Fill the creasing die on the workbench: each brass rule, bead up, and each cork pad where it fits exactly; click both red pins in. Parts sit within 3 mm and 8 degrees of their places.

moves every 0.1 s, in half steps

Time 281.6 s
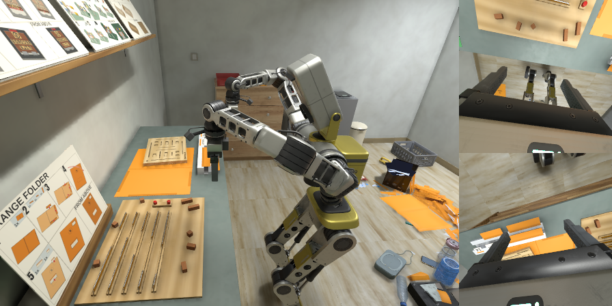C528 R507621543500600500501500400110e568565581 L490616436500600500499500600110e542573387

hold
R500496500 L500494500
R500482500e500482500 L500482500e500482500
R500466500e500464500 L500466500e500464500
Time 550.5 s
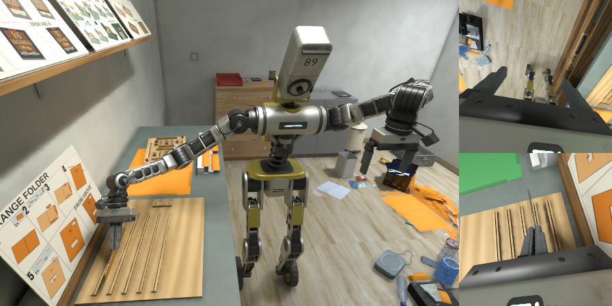C528 R408666394504577436400500494003e449633487 L613595403500600500400500492110e659552459

B475500499
B467500499
B460500499
B453500499
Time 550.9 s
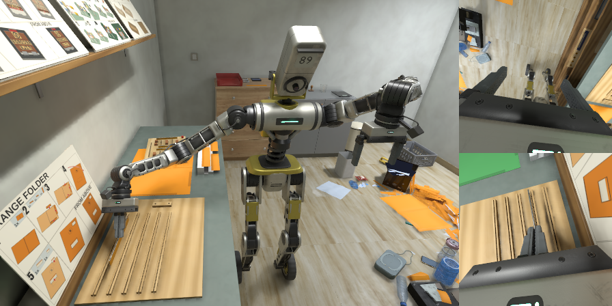C528 R407666408504577436400500494003e448633500 L612595417500600500400500492110e657552472

B447500499
B442500499
B438500499
B434500498
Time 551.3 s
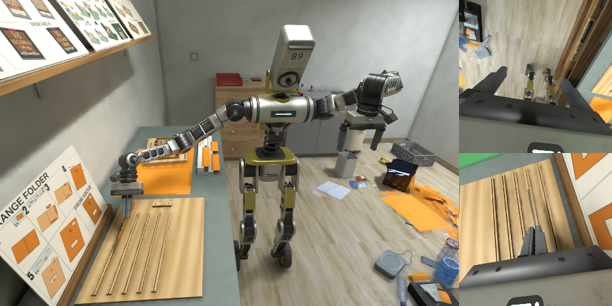C528 R405666433504577436400500494003e446633525 L610595441500600500400500493110e655552496

B431500498
B429500498
B428500499
B428500499
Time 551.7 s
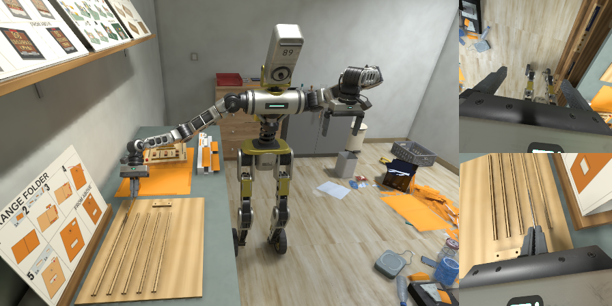C528 R402666464504576436400500495003e444633556 L607595471500600500400500493110e653552526

B430500499
B433500498
B436501498
B440501499
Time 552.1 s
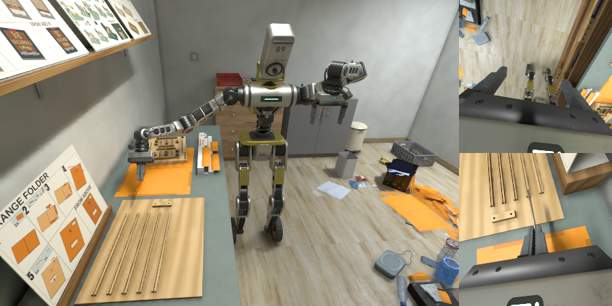C528 R400666494503576436400500495003e442633586 L605595500500600500400500494110e651552554

B445500499
B451500499
B457500499
B464500499
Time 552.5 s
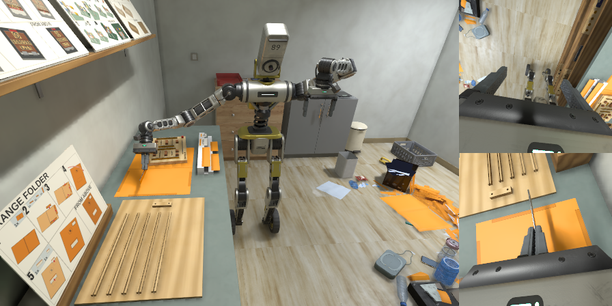C528 R398666516503576436400500495003e440633608 L603595522500600500400500494110e649552576

B472500499
B481500499
B489500500
hold
